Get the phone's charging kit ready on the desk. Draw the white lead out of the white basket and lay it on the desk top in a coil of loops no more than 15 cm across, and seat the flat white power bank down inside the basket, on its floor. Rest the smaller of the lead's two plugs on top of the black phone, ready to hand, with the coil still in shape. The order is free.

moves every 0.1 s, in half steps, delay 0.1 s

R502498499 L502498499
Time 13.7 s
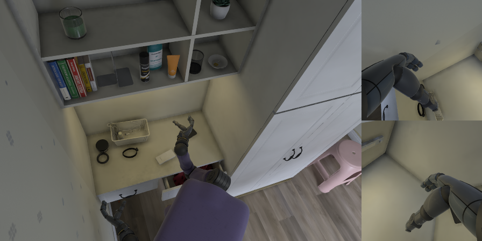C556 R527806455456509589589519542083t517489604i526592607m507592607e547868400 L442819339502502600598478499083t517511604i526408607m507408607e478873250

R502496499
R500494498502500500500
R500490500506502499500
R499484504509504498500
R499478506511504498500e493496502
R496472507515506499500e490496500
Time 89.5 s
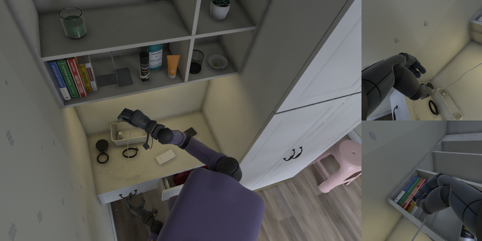C556 R457735408419542542463409519000t518536604i526550606m507550606e534799418 L466833353489520597599500511036t517485606i526434607m507434607e485835241

R548576539493514486500e561542513
R538576546493514488500e567542512
R530574555494514492500e570540509
R524572561494514492500
R521572565494514492500
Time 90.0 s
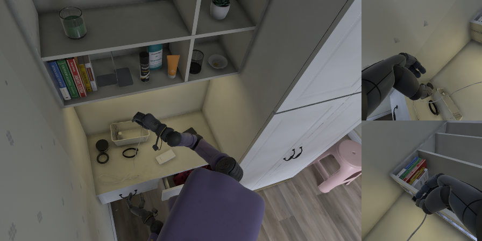C556 R468757421430552549457415530000t518536604i526550606m507550606e552810421 L466833353489521597599500511036t517485606i526434607m507434607e485836241

R521570567496514493500
R521570567496514493500
R520568562496514493500
R517554547495510495500
R511534530497506497500 L500498498
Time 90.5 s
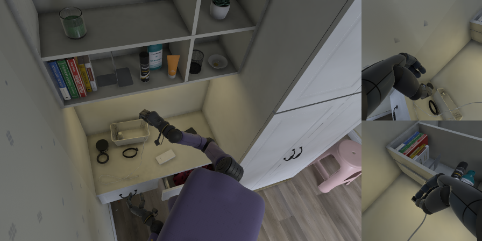C556 R473776439440559554456419540000t518536604i526550606m507550606e567816420 L466833353489521597599500511036t517485606i526434607m507434607e485836241

R505514514
hold
hold
hold
R503496497
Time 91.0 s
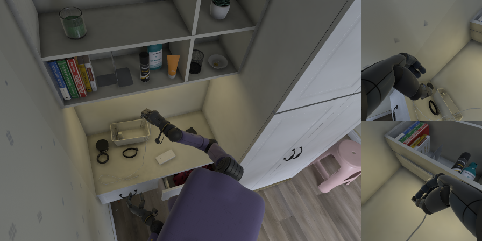C556 R474780442442560555456420541000t518536604i526550606m507550606e569817420 L466833354489521597599500511036t517485606i526434607m507434607e485836241

hold
hold
hold
hold
hold
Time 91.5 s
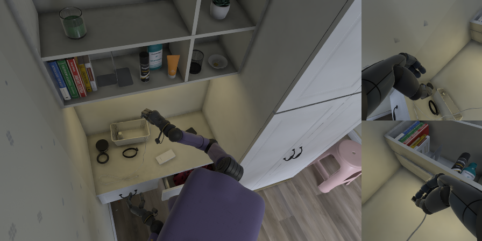C556 R474780442442560555456420541000t518536604i526550606m507550606e569817420 L466833354489521597599500511036t517485606i526434607m507434607e485836241

hold
hold
hold
hold
hold
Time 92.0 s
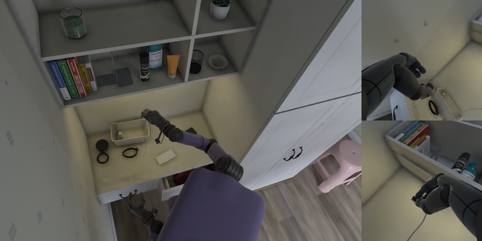C556 R474780442442560555456420541000t518536604i526550606m507550606e569817420 L466833354489521597599500511036t517485606i526434607m507434607e485836241

hold
R491478485501498502500e486490507
R479458474505494505500
R468438463506490508500
R461426458508488510500
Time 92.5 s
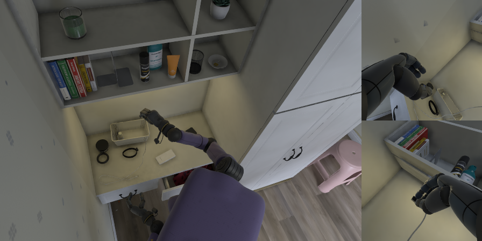C556 R471774439439558554457418538000t518536604i526550606m507550606e563814421 L466833354489521597599500511036t517485606i526434607m507434607e485835241

R458418455508488510500
R458418453508488510500
R459418451507488512500
R458418453507486512500
R458418453508486510500e437456497
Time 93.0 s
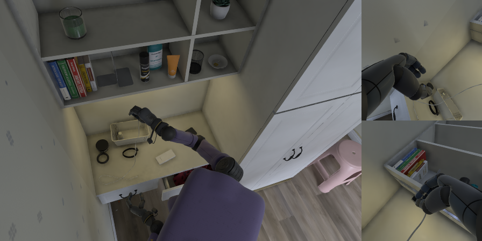C556 R459753427428548550462412528000t518536604i526550606m507550606e544806420 L466833354489521597599500511036t517485606i526434607m507434607e485835241

R458418455508488510500e439454495
R458418455507488512500
R458418455507486512500
R457418459509486513500
R455420464509488513500
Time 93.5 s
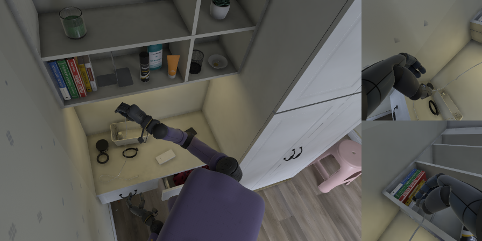C556 R446732416418537544468407518000t518536604i526550606m507550606e528794417 L466833353489521597599500511036t517485606i526434607m507434607e485836241

R453424472507490512500
R451426480505490514500
R449428488507490514500
R449430492507492514500e469450482
R450430492506492516500
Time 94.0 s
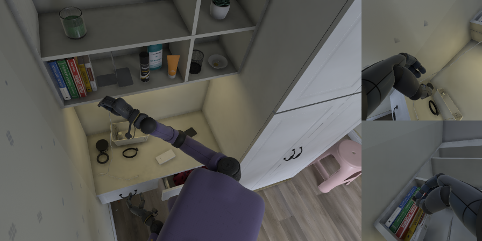C556 R432712410410524537478403509000t518536604i526550606m507550606e517781411 L466833353489520597599500511036t517485606i526434607m507434607e485836241

R453432491504490515500
R459442498505492514500
R473458508504496509500
R509498521500502500500
R544534531496508491500
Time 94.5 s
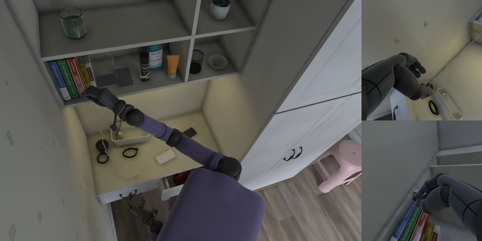C556 R421698410406513533488401504000t518536604i526550606m507550606e513772408 L466833353489520597599500511036t517485606i526434607m507434607e485836241

R561556538493510486500
R561560536494510484500
R560562533494510484500
R558562531495510486500e551540537
R559566527493512486500
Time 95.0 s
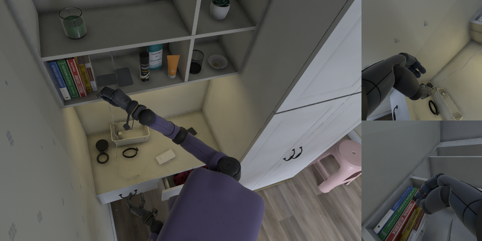C556 R436714420412526540476404511000t518536604i526550606m507550606e525784418 L466833353489521597599500511036t517485606i526434607m507434607e485836241

R563568528493512488500
R564570526493512488500
R564572524493512488500
R563572522493512488500
R562572523493512488500
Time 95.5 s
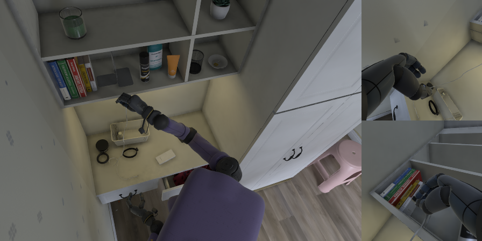C556 R453734428421539547467408520000t518536604i526550606m507550606e540796424 L466833353489521597599500511036t517485606i526434607m507434607e485836241

R560572525493510488500e570536515
R557574526493510488500e573532514
R550576531493512488500e568534506
R543580533493514488500e562534499
R539580536490516489500e559532494
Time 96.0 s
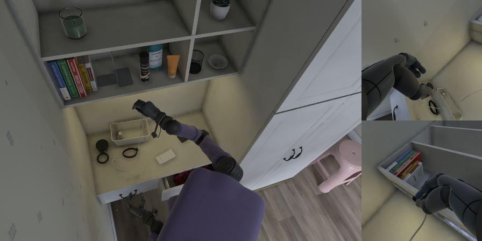C556 R468755436431550552460414530000t518536604i526550606m507550606e559806426 L466833354489521597599500511036t517485606i526434607m507434607e485836241

R534582539490514489500
R531582541490514489500
R532580539492514490500
R525560531494512492500
R516538518495508495500
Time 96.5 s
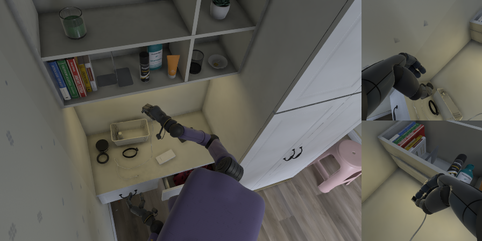C556 R477777447443561555457421543000t518536604i526550606m507550606e573813423 L466833354489521597599500511036t517485606i526434607m507434607e485836241

R509518506
hold
R500496498500500498500
hold
hold
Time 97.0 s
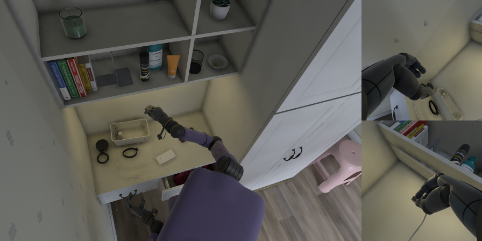C556 R478781449446563556456422545000t518536604i526550606m507550606e574814423 L466833354489521597599500511036t517485606i526434607m507434607e485836241

hold
hold
R501496496
R499496496
R499496496
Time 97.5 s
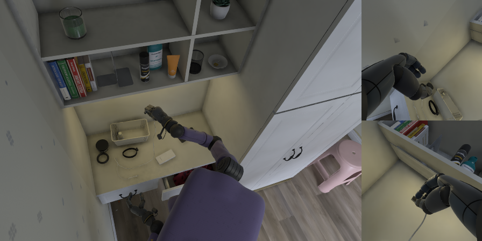C556 R478781449446563556456422545000t518536604i526550606m507550606e574814423 L466833354489521597599500511036t517485606i526434607m507434607e485836241

hold
hold
hold
hold
L500500498
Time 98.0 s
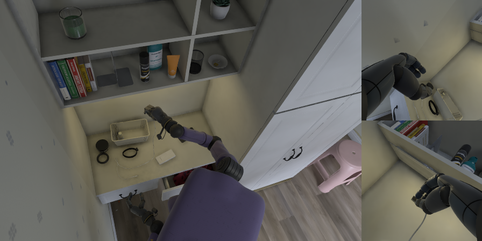C556 R478781449446563556456422545000t518536604i526550606m507550606e574814423 L466833354489521597599500511036t517485606i526434607m507434607e485836241

R503496497e497500505 L500504498e498506501
Re494504507 L503508497e498510501
Re492506506 L503512497e498514501
R501494496e490508506 L500512498e498516501
Re488510507 L500516498e500520502
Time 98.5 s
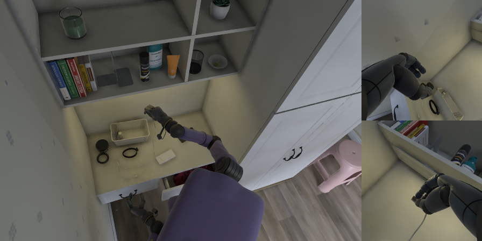C556 R478781449446563556456422545000t518536604i526550606m507550606e573815424 L466836354489521597599500511036t517485606i526434607m507434607e485838241

Re487512509 L500520498e500524502
Re487512509 L501524496e498526501
Re485514511 L501526496e498528501
R503494497e483516510 L503528497e498532501
Re481516512 L502530499e500536502
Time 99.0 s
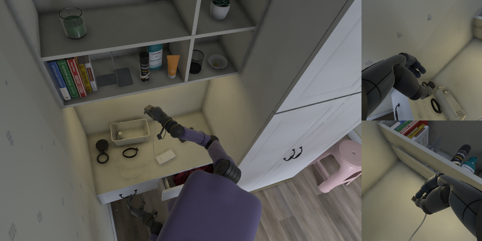C556 R478781449446563556456422545000t518536604i526550606m507550606e569819427 L466843354489521597599500511036t517485606i526434607m507434607e484846241

Re480516514 L500532498e500538502
Re478518513 L500534498e498540501
Re476518513 L501538496e498540501
R503496497e476518513 L501538496e498542501
Re474518512 L502540499e498544501
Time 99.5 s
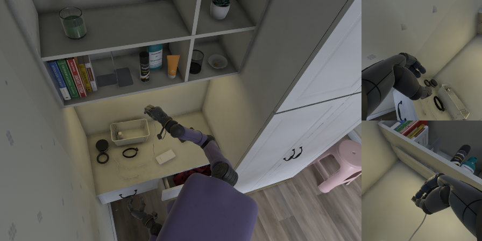C556 R478781449446563556456422545000t518536604i526550606m507550606e564823430 L466853354489521597599500511036t517485606i526434607m507434607e484857241

R503496497500500502500e474518512 L502542499e498544501
Re472516512 L500542498e500544502
Re472516512 L501544496e500544500
Re472516512 L501544496e500544502
R503496497e473514510 L502546499e498544501
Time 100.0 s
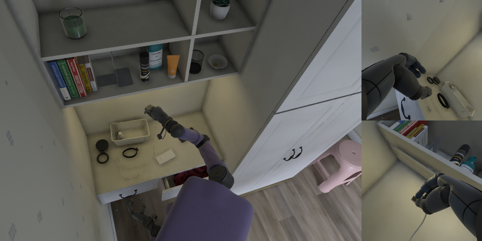C556 R478781449446563556456422545000t518536604i526550606m507550606e557828433 L466865354489521597599500511036t517485606i526434607m507434607e484869241

Re471514509 L500546498e500544502
R503496497e471514509 L500542498e500544502
Re471512509 L501540496e498544501
Re473512510 L503538497e495544503
Re471512507 L502540499e497544503
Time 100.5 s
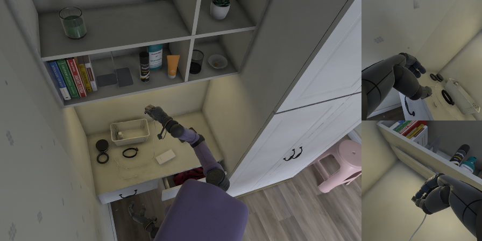C556 R478781449446563556456422545000t518536604i526550606m507550606e550832436 L466878353489521597599500511036t517485606i526434607m507434607e484881241

Re471510507 L500538498e497544503
R503496497e471510507 L500538498e498544501
Re474510506 L500538498e496544501
Re474510506 L502538499e495544503
Re472508505 L502534499e495544503
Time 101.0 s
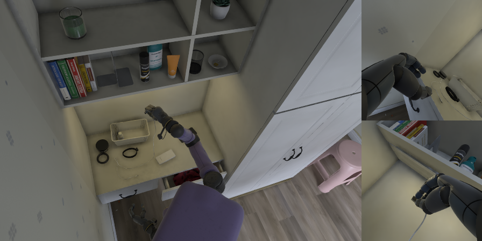C556 R478781449446563556456422545000t518536604i526550606m507550606e543834438 L466889354489521597599500511036t517485606i526434607m507434607e483893241

R503498497e472508505 L500532498e495544503
Re474508504 L500530498e493544502
Re479506503 L501528496e495538503
Re481504502 L501524496e496530501
Re484504500 L500522498e498524501
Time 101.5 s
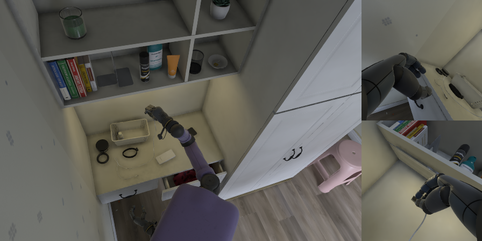C556 R478781449446563556456422545000t518536604i526550606m507550606e537836439 L466897354489521597599500511036t517485606i526434607m507434607e482903242

Re487506501 L502520499e498522501
Re489504502 L502518499e498520501
R501500496 L500514498e498516501
L500508498e498512501
L500506498e500510502
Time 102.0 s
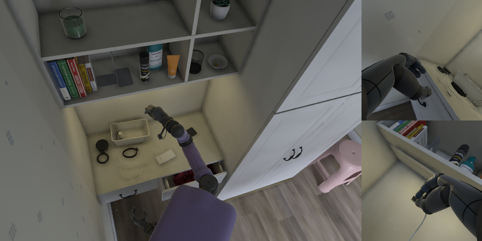C556 R478781449445563556456422544000t518536604i526550606m507550606e534837440 L466903354489521597599500511036t517485606i526434607m507434607e482908242

Le500506502
hold
hold
hold
R502502500498502500500
R505518512497504497500
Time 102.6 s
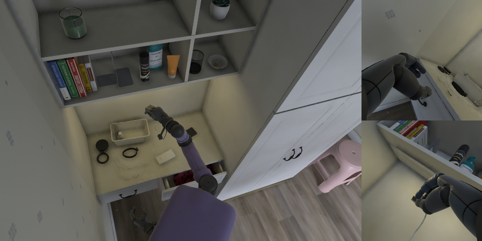C556 R478781449446563556456422545000t518536604i526550606m507550606e534837440 L466903354489521597599500511036t517485606i526434607m507434607e482909242

R509538523493506494500
R513560538488510491500
R515576549484512488500
R516584553484514488500
R516584553484514488500
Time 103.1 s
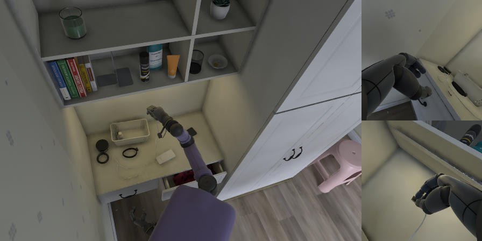C556 R481796459455572553454431556000t518536604i526550606m507550606e542847442 L466903354489521597599500511036t517485606i526434607m507434607e482909242

R518584554484514488500
R518584554484514488500
R520582554484514488500
R524582555486514490500
R526580554489514493500
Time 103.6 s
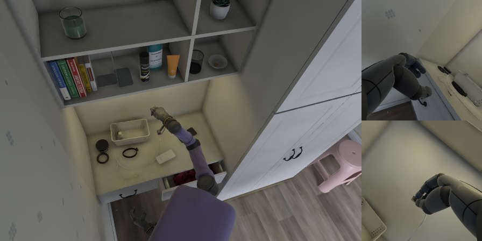C556 R486820474470583546456445571000t518536604i526550606m507550606e553858442 L466903354489521597599500511036t517485606i526434607m507434607e482909242

R530580555491516496500
R532578555491514496500
R532578555491514496500
R532578555493516496500
R532578555493516494500
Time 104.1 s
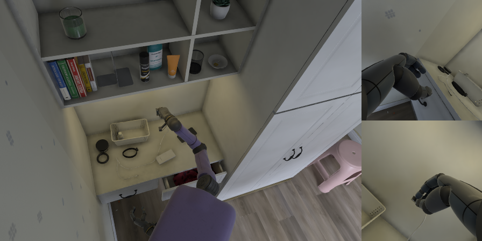C556 R494842489480589542464454581000t518536604i526550606m507550606e564868439 L466903354489521597599500511036t517485606i526434607m507434607e482909242

R537578550491514496500
R543578543491514496500
R551574535491514496500
R555570526488512497500e536520486
R562566517486512497500
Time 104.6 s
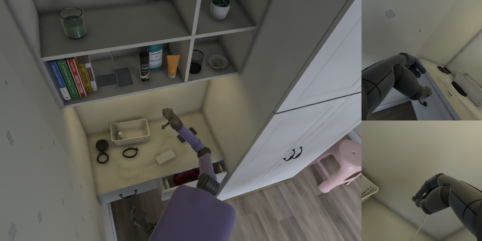C556 R506864502489593536473462589000t518536604i526550606m507550606e573875435 L466903354489521597599500511036t517485606i526434607m507434607e482909242

R565564512486512497500
R565566505484512496500
R564566499484512496500
R557564487484514496500
R546564472484514496500
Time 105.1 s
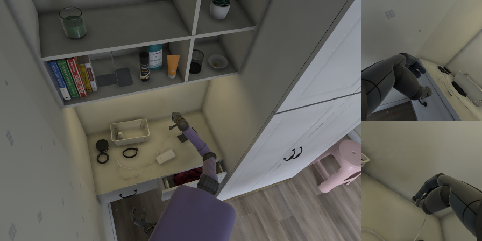C556 R524882504495597524483476596000t518536604i526550606m507550606e582882428 L466903354489521597599500511036t517485606i526434607m507434607e482909242

R533558457486514497500
R524554444486514499500
R517550438486514499500
R509548436486514499500
R494542439488514499500
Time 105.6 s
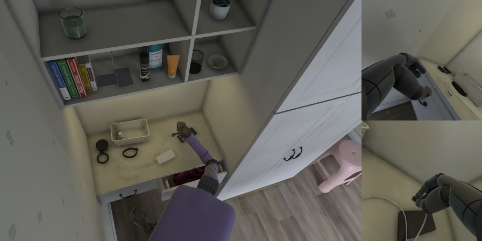C556 R531898490499599511496489599000t518536604i526550606m507550606e585891419 L466903354489521597599500511036t517485606i526434607m507434607e482909242

R481536444490514500500
R469528451492512500500
R461522456492512500500
R457520459492512500500e466510498
R454518462494510501500
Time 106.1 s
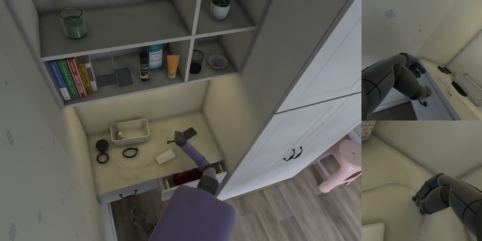C556 R524907477500600502508498600000t518536604i526550606m507550606e579896415 L466903354489521597599500511036t517485606i526434607m507434607e482909242

R458514471496508501500
R460510478498506500500
R463506485500504500500
R462506489500504500500
R461506491500504500500
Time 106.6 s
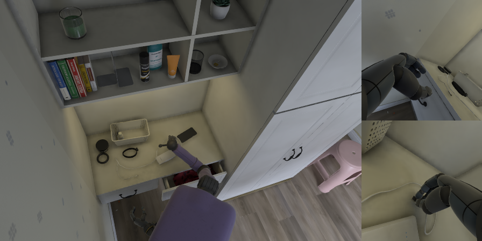C556 R513911471501600500514500599000t518536604i526550606m507550606e569898415 L466903354489521597599500511036t517485606i526434607m507434607e482909242

R463506491500504500500
R471502493
R481500493
R493498496501502502500
hold
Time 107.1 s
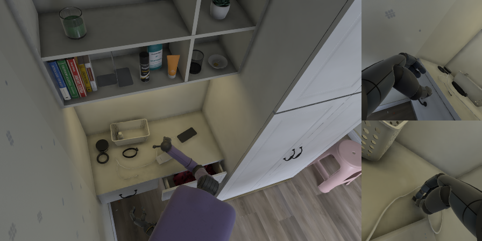C556 R505913469500600499517501599000t518536604i526550606m507550606e563898414 L466903354489521597599500511036t517485606i526434607m507434607e482909242

R502498499500500500500
hold
hold
R500498498
R500500498
R500504498
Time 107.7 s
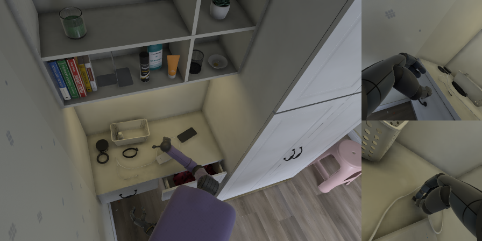C556 R505913469500600500517500599000t518536604i526550606m507550606e563898414 L466903354489521597599500511036t517485606i526434607m507434607e482909242

R500508498
R500508498
R500508498
R500508498
R500496498
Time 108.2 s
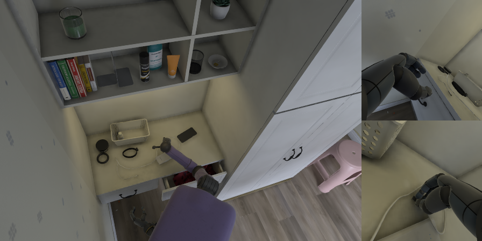C556 R505916470500600500517500599000t518536604i526549605m507549606e563899414 L466903354489521597599500511036t517485606i526434607m507434607e482909242

hold
hold
hold
hold
hold
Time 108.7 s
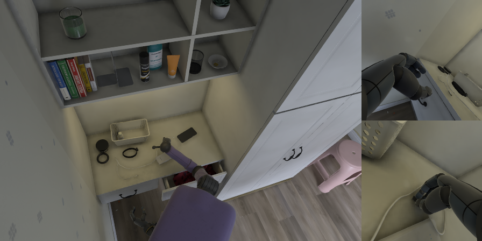C556 R505916470500600499517500599000t518535604i526549605m507549606e563899414 L466903354489521597599500511036t517485606i526434607m507434607e482909242

Rt502517492i500487493
Rt501514494i500489494m500496498
R503498497t500501499i500498498m500502500
Rt499489502i500508501m500508501
Rt499485502i500510501m500509501
R500496498t499485502m500511502
Rt500492501m500505501
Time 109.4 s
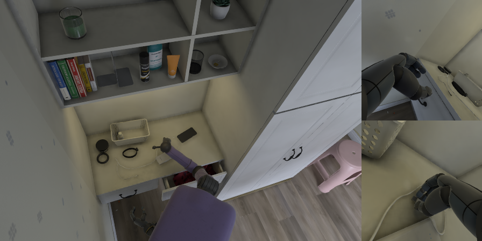C556 R505916469500600499517500599019t517524606i526558606m507558606e564899413 L466903354489521597599500511036t517485606i526434607m507434607e482909242

Rt500497500i500502500m500502500
hold
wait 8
R500498500
hold
hold
